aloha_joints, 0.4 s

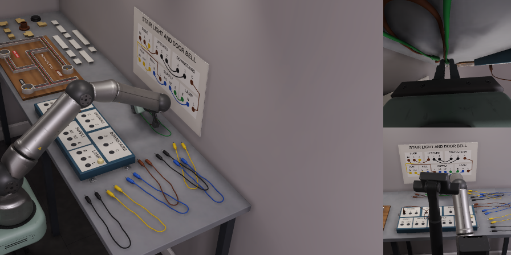R joints -6 45 -5 74 62 78 64, 651 219 29, -7 83 -55, -100 -9 0, 11. Torso joints 345. Base. Camera -153 -1265 1168, 49 64 -59, 83 -55 9
[-0.101, 0.778, -0.081, 1.290, 1.084, 1.364, 1.115, 0.10, 0.345, 0.000, 0.000, 0.000]

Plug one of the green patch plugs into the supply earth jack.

[-0.219, 0.592, -0.188, 1.293, 0.905, 1.314, 1.398, 0.00, 0.345, 0.000, 0.000, 0.000]
